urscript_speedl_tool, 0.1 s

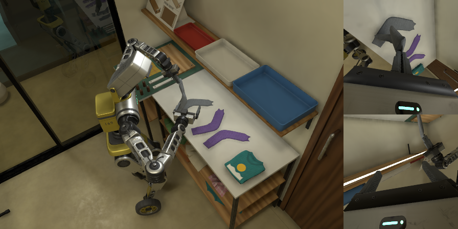R -30 1238 1109, 30 17 94, -95 0 31, 110. L -97 1313 1410, 43 89 -12, 86 -45 -22, 3. Base. Camera 2331, -8 76 65, 99 11 0

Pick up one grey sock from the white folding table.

speedl(in_tool([0.000, 0.000, 0.000, 0.00, 0.00, 0.00]), a=5) # right
rq_move(0) # right
speedl(in_tool([0.064, 0.002, 0.185, -0.02, -0.02, -0.02]), a=5) # left
rq_move(255) # left
set_base([0.000, 0.000, 0.00])
